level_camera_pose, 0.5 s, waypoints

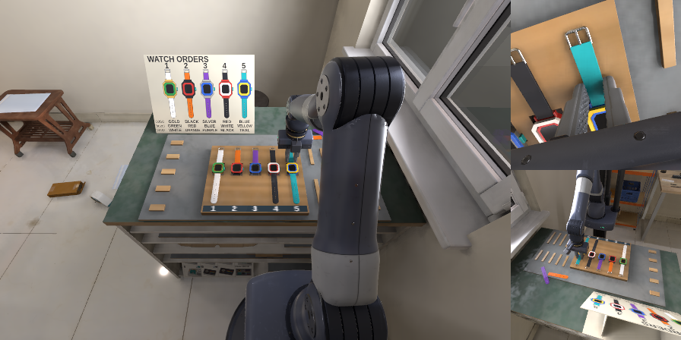R 132 621 540, 1 100 0, 100 -1 0, 19. Base. Head 0 52. Camera 1522, 0 79 62, 100 0 0
R533655385501600500600499500019 B500500500 E500500

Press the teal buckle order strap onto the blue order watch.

R533655385500600500600500500038 B500499500
